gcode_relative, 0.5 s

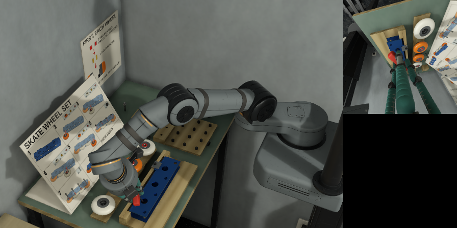R 479 325 144, 0 -42 -91, 86 46 -22, 30. Base. Camera -27 1135 1304, 32 -68 -66, -90 -43 1

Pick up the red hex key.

G91 G1 X-0.9 Y-10.4 Z-19.9 A0.2 B-0.5 C0.0 S0.0
